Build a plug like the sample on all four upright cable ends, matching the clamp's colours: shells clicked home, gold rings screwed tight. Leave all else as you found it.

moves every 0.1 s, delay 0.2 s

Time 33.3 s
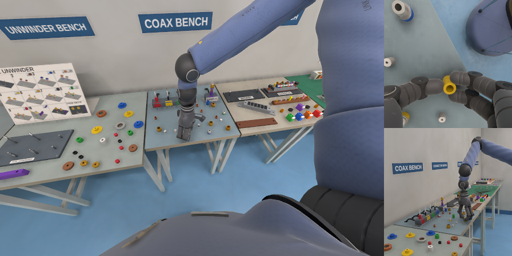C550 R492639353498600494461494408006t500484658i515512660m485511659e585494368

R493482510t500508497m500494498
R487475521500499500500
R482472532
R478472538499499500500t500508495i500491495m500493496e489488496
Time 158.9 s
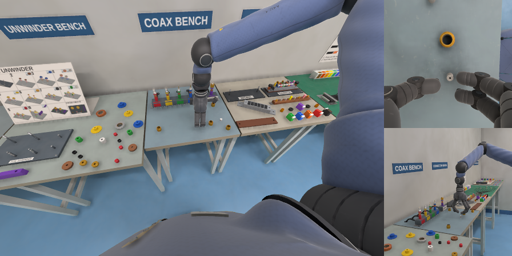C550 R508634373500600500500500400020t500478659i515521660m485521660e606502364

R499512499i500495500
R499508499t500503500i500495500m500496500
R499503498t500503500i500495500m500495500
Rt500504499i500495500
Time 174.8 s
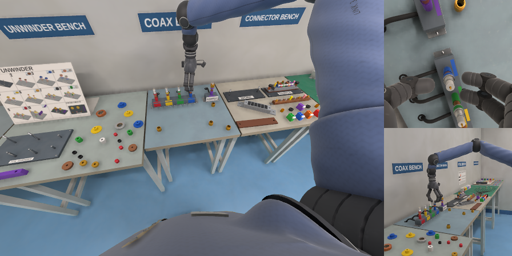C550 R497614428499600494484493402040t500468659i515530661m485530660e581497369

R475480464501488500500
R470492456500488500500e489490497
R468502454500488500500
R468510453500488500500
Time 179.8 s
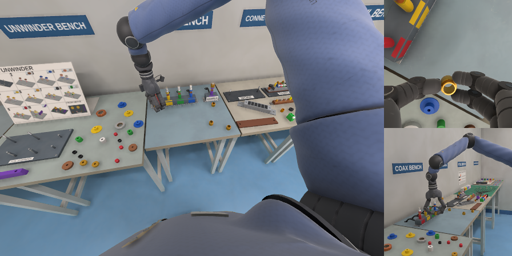C550 R449618389504600495567493426014t500479658i515516661m485516660e545491369

R492475542500480499500e471487488
R493479537500481499500e472490489
R495485527501481499500
R496489518501482499500
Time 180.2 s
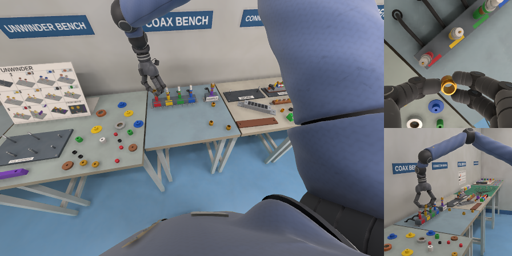C550 R446608408507600495585491448014t500479658i515516661m485516660e535483364

R498494508501489499500
hold
hold
hold
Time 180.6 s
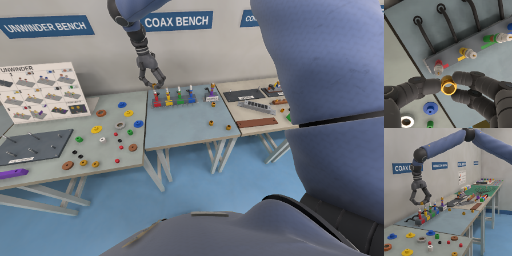C550 R445604415509600497594490467014t500479658i515516661m485516660e527480360

hold
R499499499
hold
R499499498
R499499498
hold
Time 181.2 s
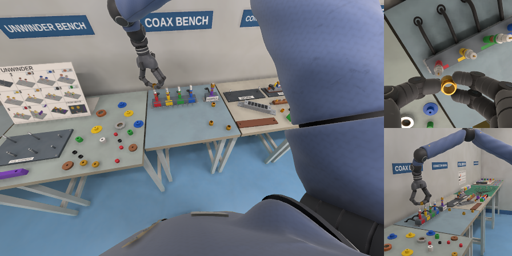C550 R445605415509600497594490466014t500479658i515516661m485516660e527480360

hold
R495500502
R492502506
R490504506500499500500
R492505505
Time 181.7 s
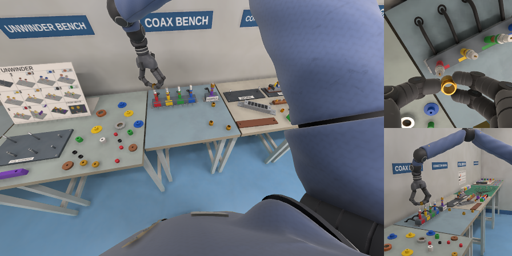C550 R444605416509600497594490466014t500479658i515516661m485516660e526480360

R496504502t500505499i500493497m500496498
R499504500
R500505499
R499507499
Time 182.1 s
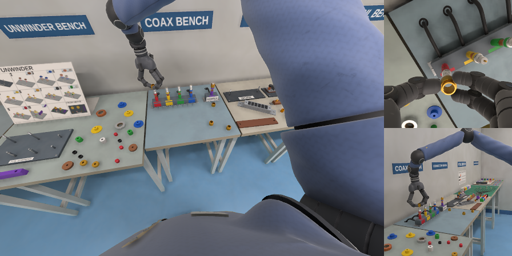C550 R442607417509600497594490467014t500479659i515515661m485516660e522483361

R499509499
R499511499
R499510498
R499508498
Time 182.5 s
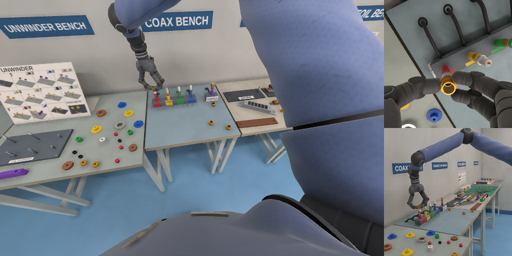C550 R442611418509600497594490467015t500479659i515515661m485516660e522485362

R499505498
R499504498i500492496
Rt500506497
Ri500491495m500495497
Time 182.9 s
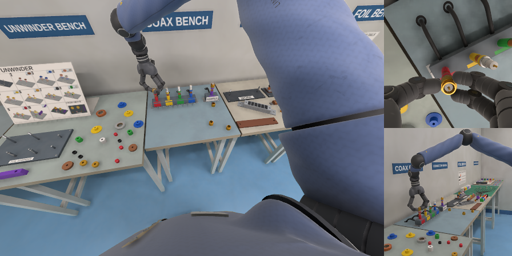C550 R442615418509600497594490467014t500479659i515516661m485515660e522487363

Rt500507497
hold
R499502498500501500500m500495498
R499502498500507500500
R499501498500513501500
R499501498501517503500
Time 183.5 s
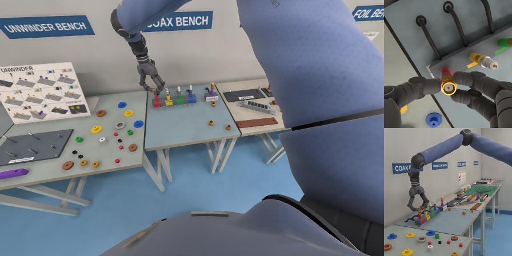C550 R442615418509600497594491466014t500479659i515516660m485515659e522488364

R499501498502518504500
R499501498503517505500
R498501499504520505500
R498502499503532503500
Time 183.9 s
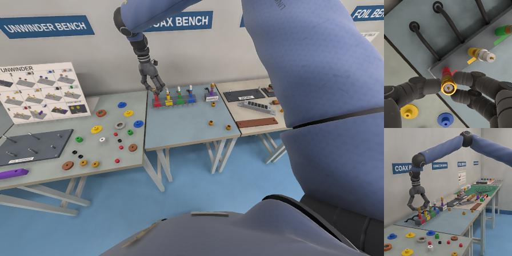C550 R442615418505600497585494447014t500479659i515516660m485515659e528490366

R498502499501544501500e510519510
R498502499500551501500
R498502499501554500500
R498501499500554500500
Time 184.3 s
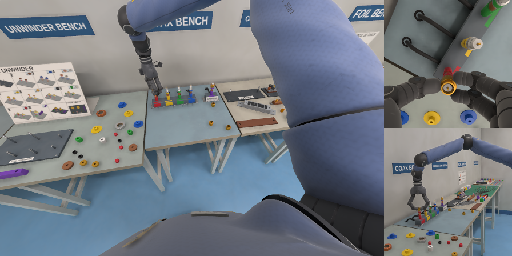C550 R441615418500600500554500416015t500479659i515516660m485515659e535495370

R498501499500553500500e504522509
R499501499500553500500
R499501499501554500500
R499501499501553500500e502519507
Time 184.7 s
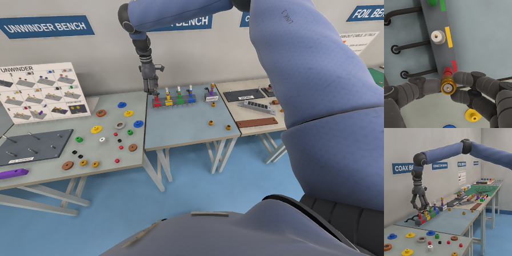C550 R442615418500600500481500402015t500479659i515516660m485515659e538503374

R499501498500551500500
R499501498500551499500
R499501498500551499500e499517505
R499501498500552499500
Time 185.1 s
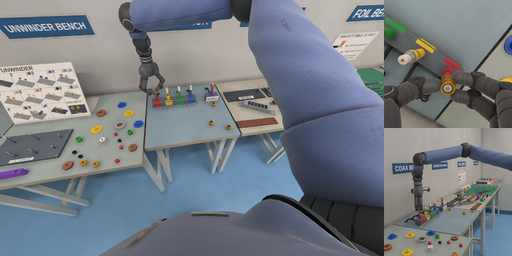C550 R442615418499600500419499441015t500478659i515516660m485515659e541510376

R499501498500551500500
R499501498500551500500e499515504
R499501498500551499500e497509502
R498501497500551499500e495505501
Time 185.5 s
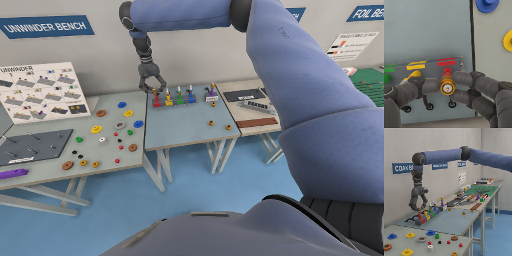C550 R442615418499600500400499510015t500478659i515515660m485515659e542516378

R498501497500551499500e496503500
R498501497500551500500e497502500
R498501497500539500500
R498501497499518499500
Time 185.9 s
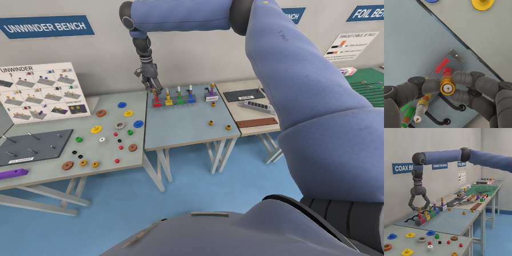C550 R442615418499600500432499574015t500478659i515515660m485515659e542517378

R498501497499505499500
hold
R499498499500500500500t500509496i500492497m500496499
hold
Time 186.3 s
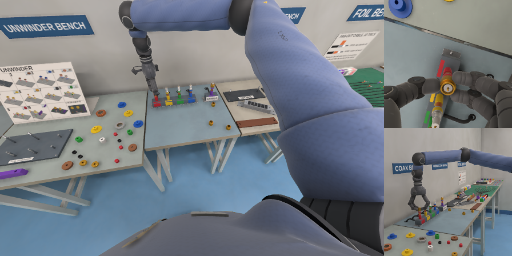C550 R442615418500600500462500592015t500478659i515516660m485515659e542518378

R499499499
hold
hold
R499499499500500500500
hold
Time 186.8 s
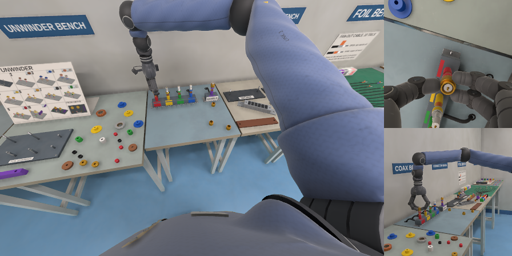C550 R442615418499600500462499592015t500478660i515515661m485515660e543518379

hold
hold
R498500498t500506497i500495498m500498499e496498499
R498501497499500499500t500501500i500499500m500499500e493496498
Rt500499500i500501500m500501500e493498499
